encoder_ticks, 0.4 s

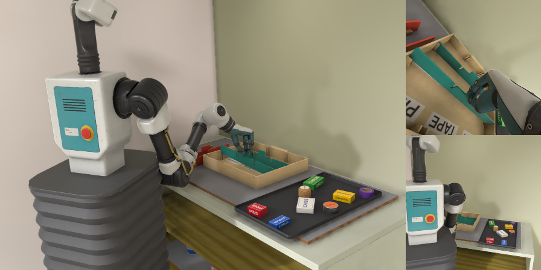R joints 22 -2 97 -32 -85 18, 516 -314 89, -4 -25 -97, 87 -49 9, 0, tips 15 39 123, 23 51 125, 7 52 125, -10 43 56, -22 42 51. Torso joints 429. Base. Camera -1100 -863 689, 87 40 -29, 40 -92 -6
2299,2025,3152,1684,1077,2256,0,15,39,123,23,51,125,7,52,125,-10,43,56,-22,42,51,429,0,0,2048

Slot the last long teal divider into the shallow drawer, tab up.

2288,2024,3137,1682,1098,2267,0,22,77,100,18,29,113,4,33,113,-10,43,56,-22,42,51,428,0,0,2048
